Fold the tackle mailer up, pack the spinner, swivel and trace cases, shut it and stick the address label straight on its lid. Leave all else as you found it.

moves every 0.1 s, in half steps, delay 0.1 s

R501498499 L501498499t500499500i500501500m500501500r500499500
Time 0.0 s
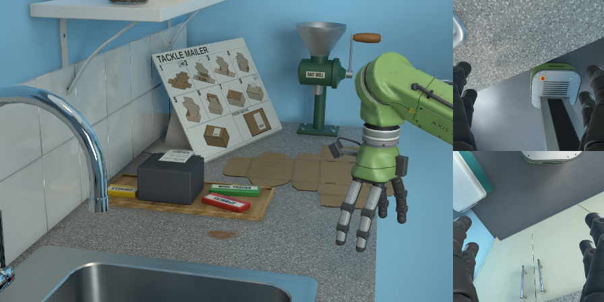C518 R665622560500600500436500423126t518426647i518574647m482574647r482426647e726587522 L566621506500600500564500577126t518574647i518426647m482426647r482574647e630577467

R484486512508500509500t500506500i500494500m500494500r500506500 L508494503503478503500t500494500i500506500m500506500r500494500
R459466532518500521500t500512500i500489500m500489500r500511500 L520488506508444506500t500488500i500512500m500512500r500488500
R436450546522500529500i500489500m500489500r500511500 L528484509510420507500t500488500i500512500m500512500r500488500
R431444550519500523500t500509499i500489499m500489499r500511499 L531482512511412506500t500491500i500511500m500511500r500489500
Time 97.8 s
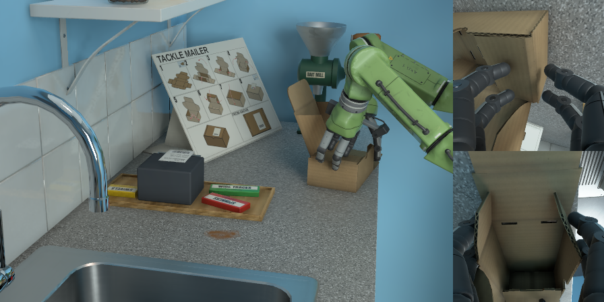C518 R583630642487596474590500456101t518439650i518556650m482570648r482432648e657594626 L564620603480587545447529420038t518525647i518471647m482475647r482525647e628605532

Rt500496498i500508497m500506498r500495498 L499516501512484569500t500486495i500524493m500521493r500479493
Rr500497499 L504522504493478559500t500490497i500517495m500513496r500487496
L513524507475470546500t500497500i500508498m500503500r500497500
Rm500498500 L511518509470474535500t500494499i500509498m500503500r500497500
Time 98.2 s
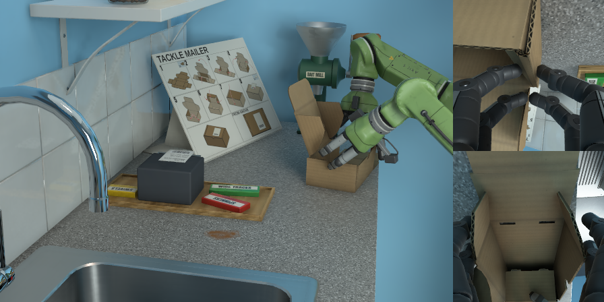C518 R583630642487596474590500456122t518431647i518569647m482578646r482425646e657594626 L563622603439565546446509416013t518515643i518486643m482493641r482507641e641611516

Rm500496501r500501500 L507512507473486524500t500491498m500505499r500495499
Rm500495501r500502500 L504510504476496515500t500488496i500508498m500507497r500493498
Rm500496501r500503500 L503508503480500511500t500486495i500509498m500508497r500492497
Rm500496500 L503510500486502505500t500485494i500511497m500510496r500491496
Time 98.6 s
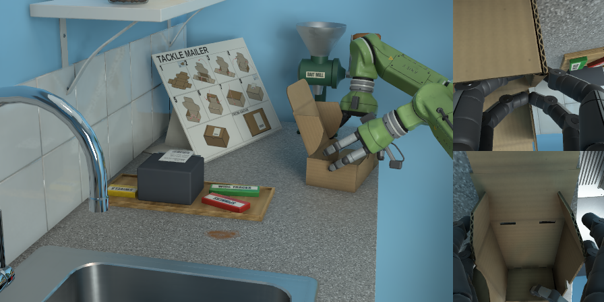C518 R583630642487596474590500456123t518430647i518569646m482575646r482425646e657594626 L564623604423558527457483411011t518516645i518489643m482494642r482506642e636612518

Rm500497500 Lt500484494i500512496r500490496
Rr500502501 L499512499496500499500t500483493i500514495m500512495r500489495
L499510499497498497500
Rm500500501
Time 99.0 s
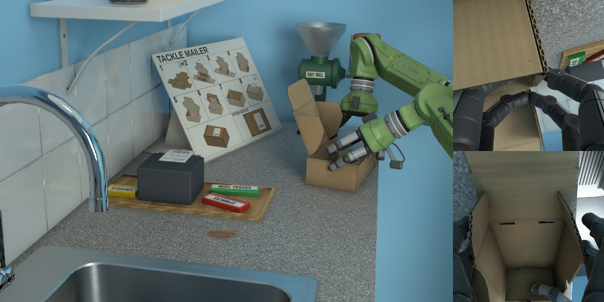C518 R583630642487596474590500456123t518430647i518569646m482571646r482427646e657594626 L564623604422558524456477413012t518516646i518488644m482495642r482506642e635611520

Rm500501500
hold
Rm500501500
Lt500482492m500512494r500488494
Rr500501501 L496512496499512493500
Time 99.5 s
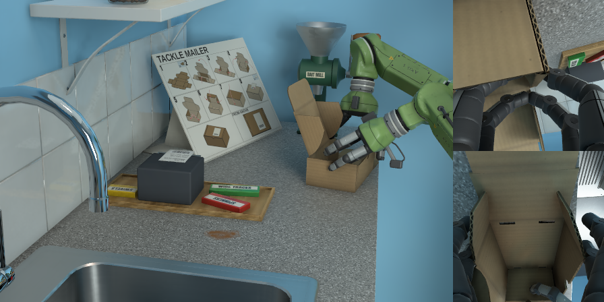C518 R583630642487596474590500456123t518430647i518569646m482573646r482427646e657594626 L564623604422558523457477413012t518516646i518488644m482495643r482506642e635611520

L492512491502528482500
Rm500499500 L490512493496524473500
Rr500502501 L490516498485510467500
L490518504474498461500t500486494i500518492
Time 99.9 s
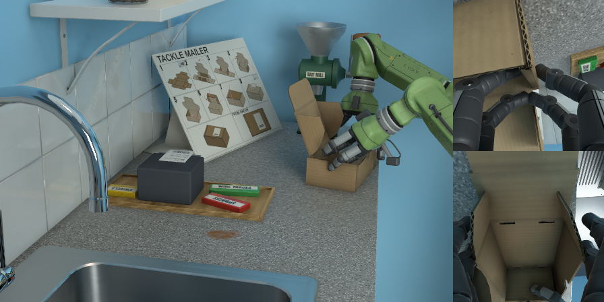C518 R584630642487596474590500456123t518430647i518569646m482573646r482427647e657594626 L563624604434568533443483419011t519513644i518486645m482495643r482506642e637611519

Rm500499500 L489522505471494459500
L490524504471492461500
L491526503474494464500
L496528501478494469500t499487495i500520491r500490497
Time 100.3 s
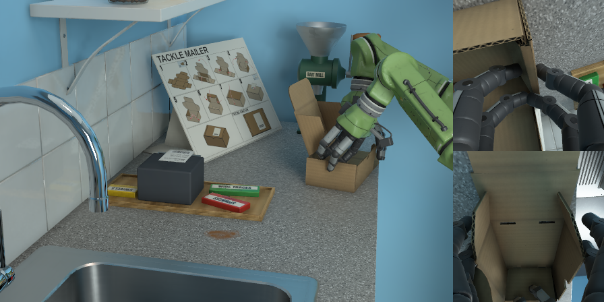C518 R584630642487596474590500456123t518430647i518569646m482572646r482427647e657594626 L562624605453587516443484420012t519513645i518485645m482494643r482504640e629606535

L496528499482496476500
L499528499488498484500
hold
L499528496496500493500
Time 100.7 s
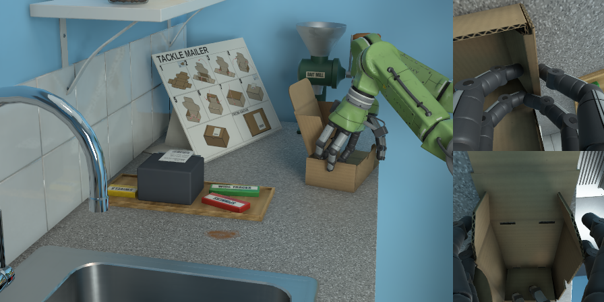C518 R584630642487596474590500456123t518430647i518569646m482572646r482427647e657594626 L562625605463593507443484420012t519515646i518487645m482492644r482501639e622601543

hold
hold
Rr500502500 L497532497492498489500
L497534497489498483500
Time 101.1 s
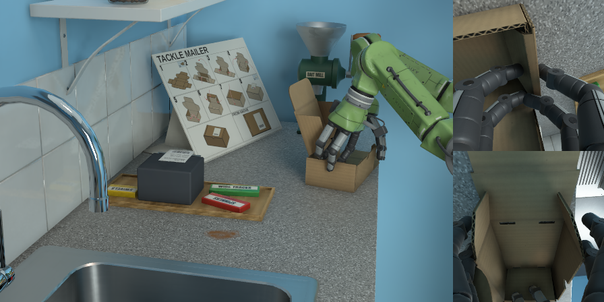C518 R584630642487596474590500456123t518430647i518569646m482572646r482427647e657594626 L562625605464593507443484420012t519514646i518487645m482491644r482501638e622601543

Rr500501500 L496536496488498481500
L496538496490498484500
L496538496492498489500
Rm500499500 Lm500517491r500497500
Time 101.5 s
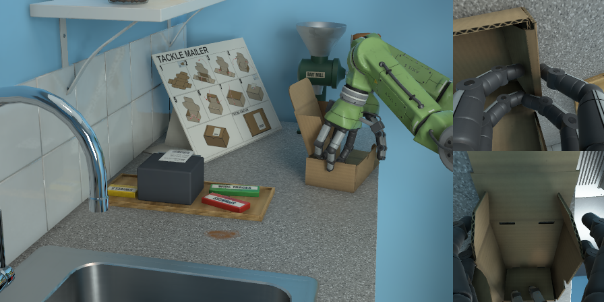C518 R584630642487596474590500456123t518430647i518569646m482572646r482428647e657594626 L562625605470595502443483420011t519515646i518488644m482490644r482499637e620598547

Rm500498500
hold
hold
R496500501t500497500i500503500m500503500r500496499 L502528490513504513500
L506520486528508537500
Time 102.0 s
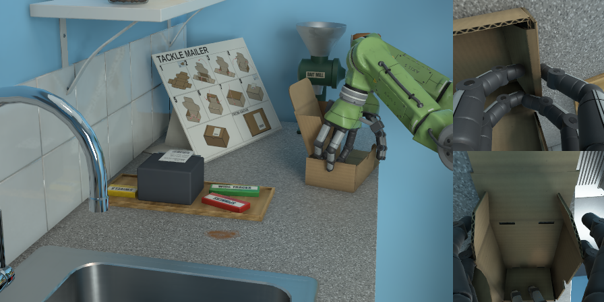C518 R584630642487596474590500456123t518430647i518569646m482570646r482428647e657594626 L562625605470595501443483420011t519516646i518488644m482490644r482500637e619597547

R499498501r500496499 L509512483535508547500
Rr500500501 L507506485532506544500
R500498500r500502501 L506504486528506537500
Rr500504501 L504504490522506534500
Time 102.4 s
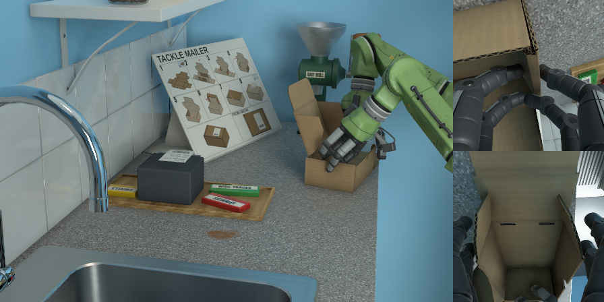C518 R584630642487596474590500456126t518427647i518573646m482573646r482424646e657594626 L563624604443578524444484419012t518516646i518488644m482492644r482502639e631608531

R499498501r500503500 L504504493518504527500
L503504494510500519500
L497508497497496500500
L494512500486492483500
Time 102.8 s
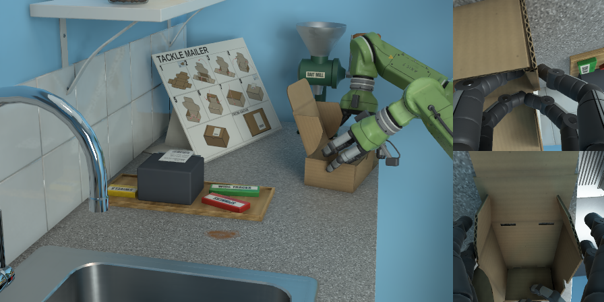C518 R583630642487596474590500456126t518427647i518573646m482573646r482428647e656593626 L563624604433567532445484418011t518515646i518488644m482492644r482502639e637611520

L491516503478490469500
L491518503474492461500
L491520503474492459500
L493522501474492461500
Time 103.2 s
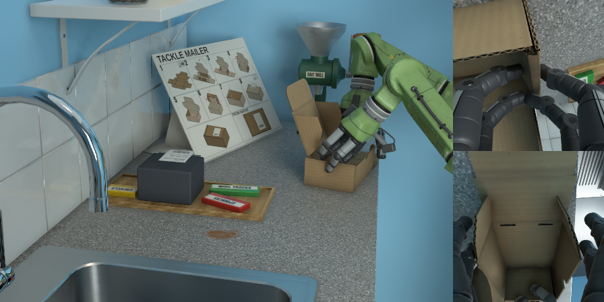C518 R583630643487596474590500456126t518427647i518573646m482573646r482428646e657594626 L562625604449585517446484417012t518515646i518488644m482492644r482502639e628607535

L494526500476494467500
L496528499482496473500
L496530499485496476500
L497534497488496479500
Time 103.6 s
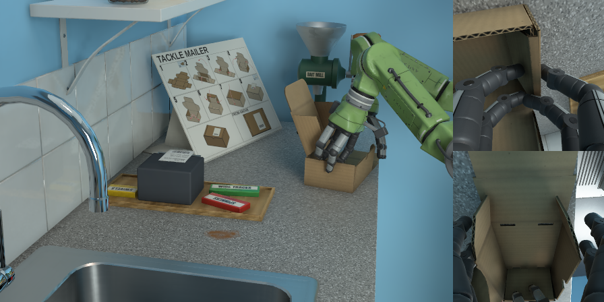C518 R584630642487596474590500456126t518427647i518573646m482573646r482427646e657594626 L561625604463593505447484417012t518516646i518488644m482491644r482500637e623602543

L497534497490498484500
Rr500501501 L499534496
hold
hold
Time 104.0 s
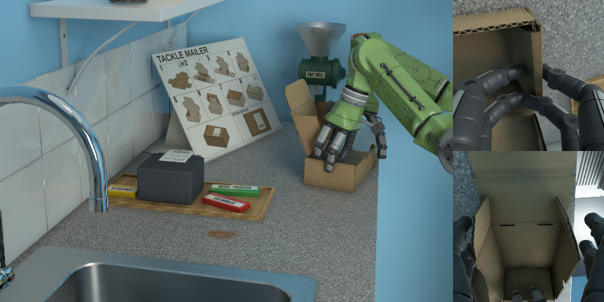C518 R584630643487596474590500456126t518427647i518573646m482573646r482426646e657594626 L561626605468595501447483417011t518517647i518490644m482490644r482499636e620599547

hold
Rr500502501
R494502500
Rr500503501
R494504500
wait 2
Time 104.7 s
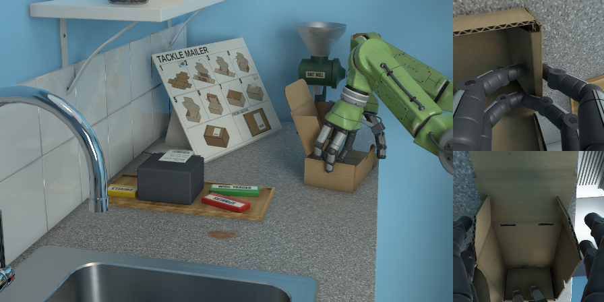C518 R583630643487596474590500456126t518427647i518573646m482573646r482427647e656594626 L561626605468595501447483417011t518517647i518490644m482490644r482499636e620599547

L500524492504502507500e520516475
L503514489511506523500t500475488i500525486m500527485r500488496
L504506487514508528500t500472485i500529482m500531481r500483491
Rr500499500 L502500487512506524500i500530482r500481489
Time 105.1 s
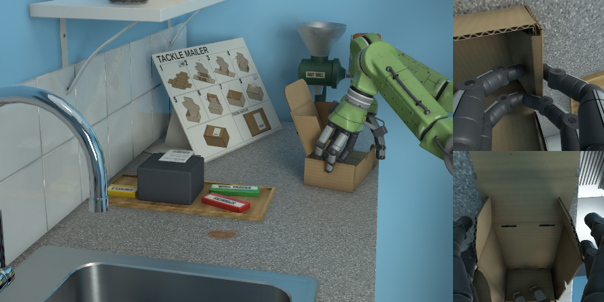C518 R583630643487596474590500456126t518427647i518573646m482573646r482428647e656594626 L561625605461592506446482418012t518517647i518489643m482491644r482500638e623601543

L500498489508504517500
L502498493504502510500
hold
R503498500
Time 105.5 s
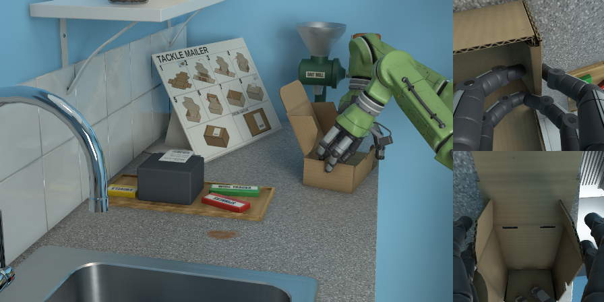C518 R583630643487596474590500456126t518427647i518573646m482573646r482427647e656594626 L561624603450586513446481418011t518516646i518489643m482492644r482501639e628605536

Rr500501500
hold
hold
R500500494t500505500i500494500m500494500r500499500 L501500496504502510500i500529483m500528482r500482490
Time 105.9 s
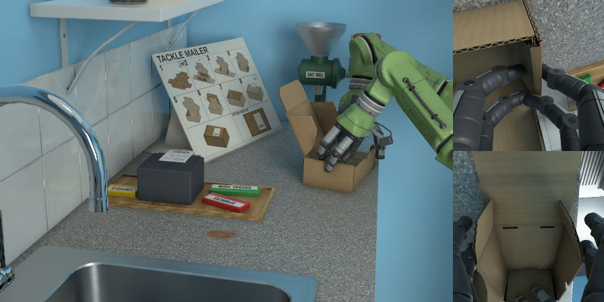C518 R583630643487596474590500456126t518427647i518573646m482573646r482427647e656594626 L561624603450585513446481418011t518516646i518489643m482492644r482501639e628605536

R499500493 L503498494510504516500t500474486i500528484m500527483r500483490
R497500491500502500500m500499500 L504498493512506516500
R497498491t500503500i500497500 L504498493514506514500t500475487i500527485m500526484r500484491
R499498493t500501501i500496501m500494502r500505502 L503498492515504513500
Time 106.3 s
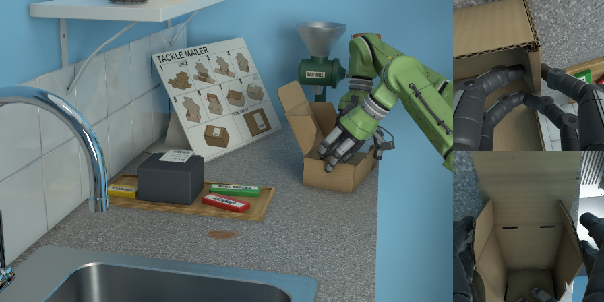C518 R582630642487596474590500456118t518432647i518567647m482569646r482425646e656594626 L562624603444581520445482418010t519516646i518490643m482492644r482501639e631608531

R500500494t500509502i500483503m500478504r500518505 L503498492521502510500t500476488i500526486m500525484r500484492
Rt500519504i500468503m500463504r500534507 L500498492528498506500
Rt500527503i500459500m500455501r500544505 L500498492534496501500
Rr500538503 L500498492537496498500
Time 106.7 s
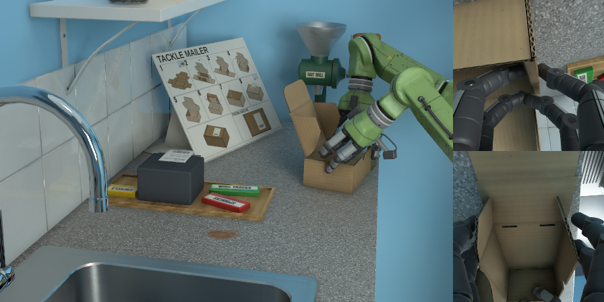C518 R582630641487596474590500456095t518441649i518552649m482561648r482435649e656594626 L561624602440573532445491417009t519515646i518490643m482492644r482501639e636610522

Rt500504500i500495500m500472501r500525503 L502496493537498498500t499478489m500525485r500485492
Rt500488499i500523501m500485502r500512503 L503496494528498498500
Rt500482498i500532499m500491501r500506501 L503496494520498497500t500479489
Rt500484498i500527498m500495501r500502501 L501498499
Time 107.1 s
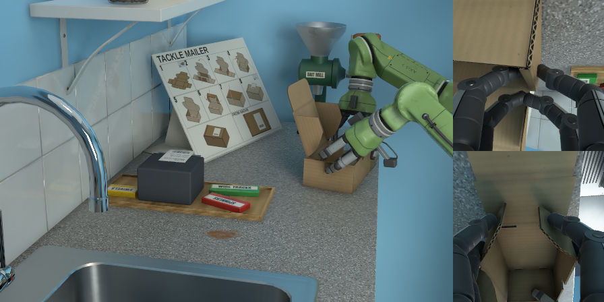C518 R582630641487596474590500455066t518452651i518535650m482561648r482436649e656594626 L561623600440565547447512416008t518514645i518490644m482492644r482501639e642612515

Ri500511498m500498500r500499500
Rt500494497i500509497m500503498r500501497
Rt500497498i500506498m500504498
Rm500505498r500503497 Lt501481491i500526484
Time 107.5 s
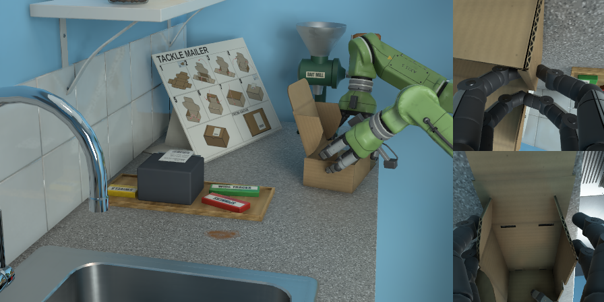C518 R582630641487596474589500455107t518437648i518559648m482562648r482433648e656594626 L561623600441564549448516416008t518513645i518490644m482492644r482501639e644612514

hold
Rm500501500
Rm500499501r500500501
L503500500
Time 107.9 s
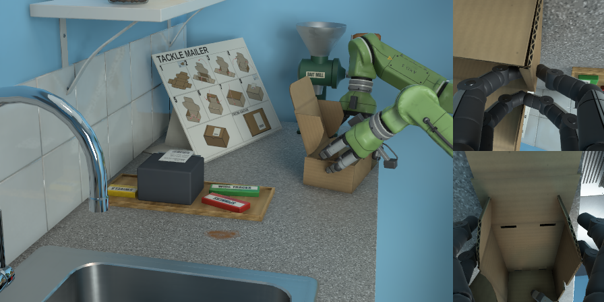C518 R582630641487596474589500455113t518435647i518564647m482566646r482435645e656594626 L561623601441564549448516416008t518513645i518490644m482492644r482501639e644612514

R504498499r500500501 L504500501500498500500
hold
hold
hold
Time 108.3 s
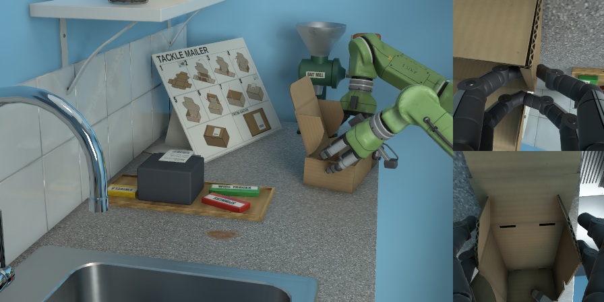C518 R582630641487596474590500455114t518435647i518565647m482565647r482435646e656594626 L561623601440564549448516416007t518514645i518490643m482492644r482501639e643612514

hold
R503498500
R507498499
R507498499
